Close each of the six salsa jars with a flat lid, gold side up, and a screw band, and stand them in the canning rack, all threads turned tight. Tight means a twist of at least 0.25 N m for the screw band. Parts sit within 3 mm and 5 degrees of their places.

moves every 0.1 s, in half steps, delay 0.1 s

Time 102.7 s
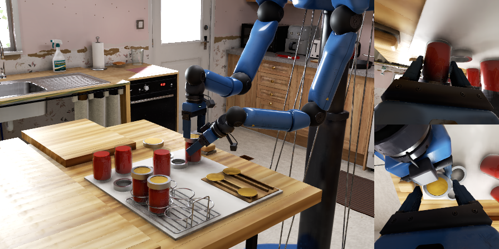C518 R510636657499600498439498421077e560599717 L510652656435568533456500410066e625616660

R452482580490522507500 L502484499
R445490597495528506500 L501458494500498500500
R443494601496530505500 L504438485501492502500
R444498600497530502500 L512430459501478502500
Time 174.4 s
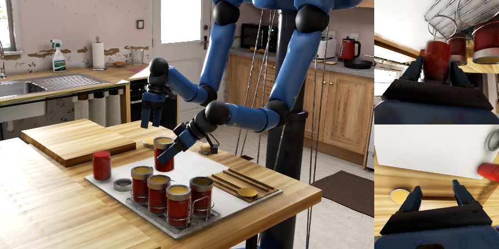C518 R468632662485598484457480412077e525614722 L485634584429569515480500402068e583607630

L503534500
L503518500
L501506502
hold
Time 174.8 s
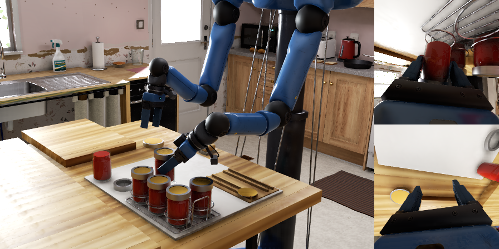C518 R468632662485598484457480412077e525614722 L485641584429568515480500402068e584608631

L501498502
hold
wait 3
R503500500 L501494502
hold
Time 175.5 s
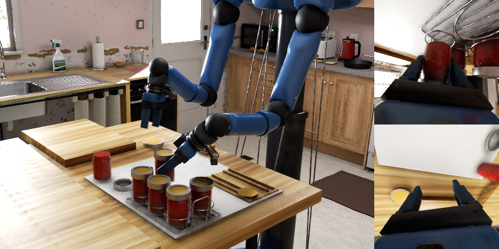C518 R468632662485598484456480412077e525614722 L485641584429569515480500402068e584608631

R501500502
hold
R501500502
hold
L503502500
L503512500
L501520502
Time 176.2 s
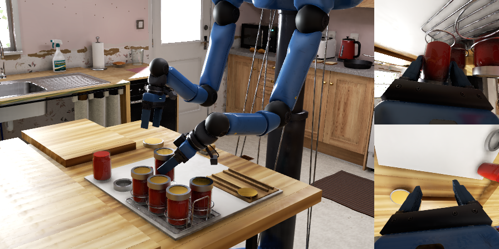C518 R468632662485598484456480412077e525614722 L485641584429569515480500402068e584608631

L501524502
L501524502
L503526500
L502522499
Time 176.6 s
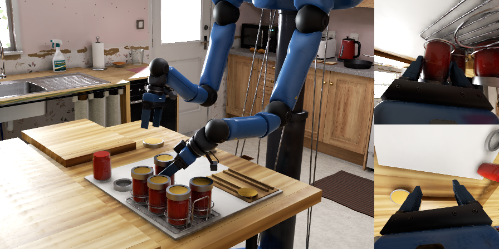C518 R468632662485598484456480412077e525614722 L485648584429569515480500402068e585608631

L501516502
L501508502
L501506502500500500510
L501502502500500500506
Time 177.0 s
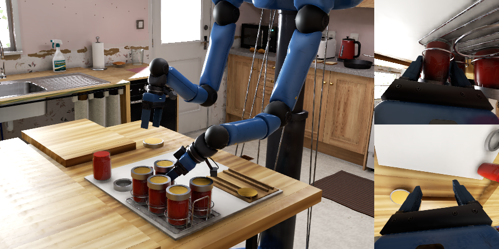C518 R468632662485598484457479412077e525614722 L485651584428568515480500402068e585608631

hold
hold
hold
R503500498 L504496499
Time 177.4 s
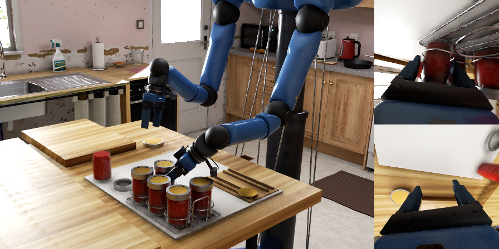C518 R468632662485598484457479412077e525614722 L485651584428568514480500402074e585608631

R510498493498498504495 L509490499
R526498481499490506500 L519472496
R547500466501480504500 L532452494500500500503
R565500453505458506500 L551434488500496500500
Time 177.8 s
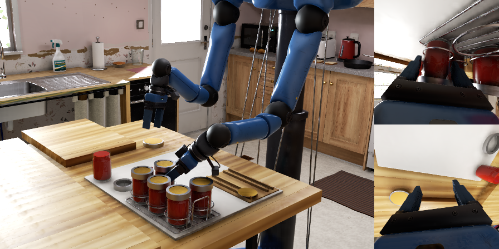C518 R471632660484597483460478411077e527614722 L487649583429568515480500402074e586609632

R573500444510434510500 L563424481500488500500
R578500441511420512500 L573434471502478499500
R579500442513416511500 L578448461500468497500
R579500442513416511500 L582462453499462496500
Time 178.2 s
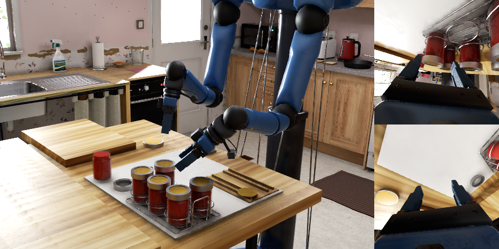C518 R486632648485597482505483402072e531614719 L501634579428569508489500401077e593612634

R579502442511416509500 L585474450499460496500
R579502442513414508500 L587484446500460497500
R579500442513414508500 L589490442502460496500
R579500442512414506500 L589494442502460496500
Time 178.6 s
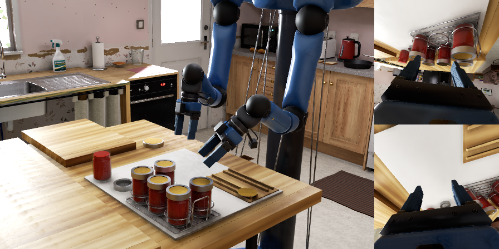C518 R504633636488598484565495424072e534613712 L519627568430571486519500402077e601615639

R579502442511414505500 L589498445502462496500
R579500442510414503500 L582504450500468497500
R578500443510416503500 L571510455500476497500
R579500445511416502500 L551512468500486497500
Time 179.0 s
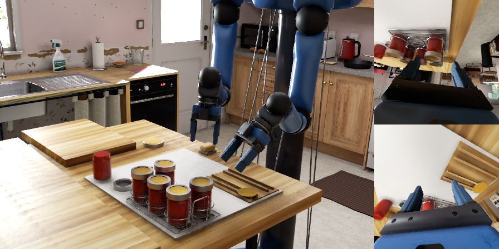C518 R522633623494599487598503480072e538609702 L539627556438572469545500411077e606616641

R579500445511418502500 L530514483
R576500447510432500500 L516514491
R571500451509454499500 L505508496
R558498460508476497500 L502502499
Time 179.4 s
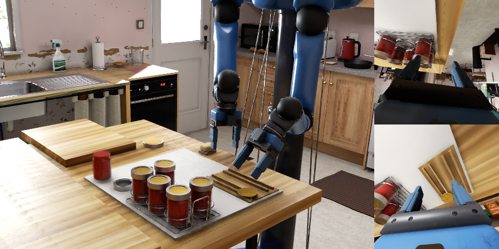C518 R539634610498600494592504539072e543601690 L546630552441573466550500414077e608616641

R542498472506492498500
R524500482504498499500
R511500492503500500500
R503498498
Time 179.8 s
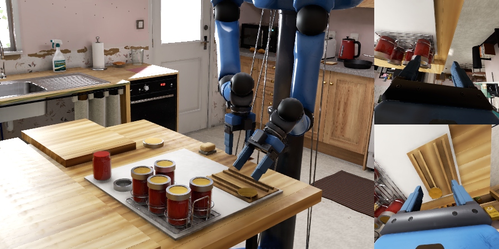C518 R549634603500600499587500549072e547595681 L547630551441573466550500414077e608616641

R502498499500500500500
R501500502
hold
hold
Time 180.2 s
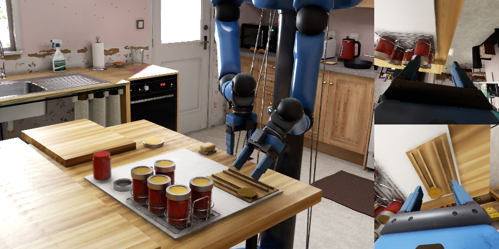C518 R549634603500600500587500549072e547594681 L547630551441573466550500414077e608616641

hold
hold
R497500500
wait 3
B501500501
B505499507
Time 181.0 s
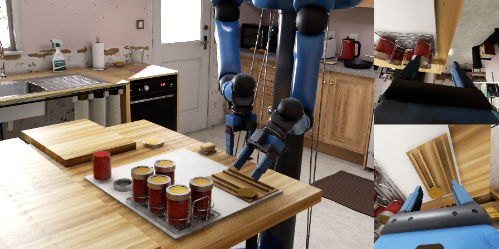C518 R549634603500600500587500549072e547594681 L547630551441573466550500414077e608616641

B512499516
B520498524
B526498530
B530498535
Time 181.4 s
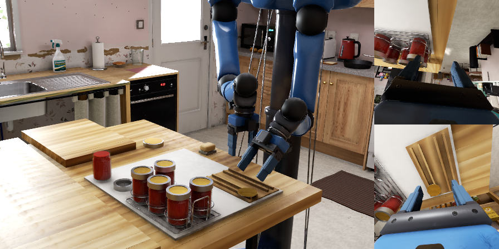C518 R551633597499600499584501554072e543594673 L551630546443573462555500417077e606616638

B530498537
B528498535
B524498530
B519499523
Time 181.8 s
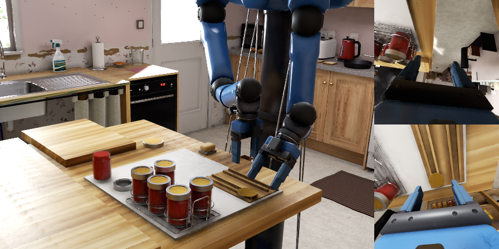C518 R552634585500600500579500562072e539594663 L558631534447574457563500422077e605616633

B511499515
hold
hold
hold
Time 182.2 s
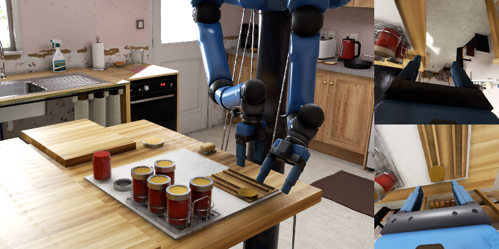C518 R554634580500600500575500566072e537594657 L562631529449573455566500425077e604616630

hold
hold
hold
R499506498
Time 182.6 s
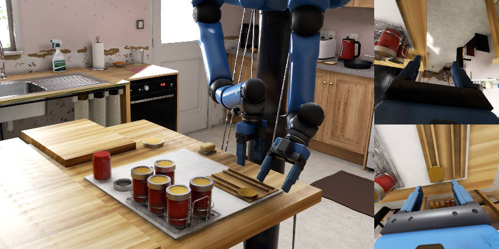C518 R555634581500600500576500566072e537594657 L563630530449573455566500425077e604616630

R500514500
R500532503
R500550503
R500562500
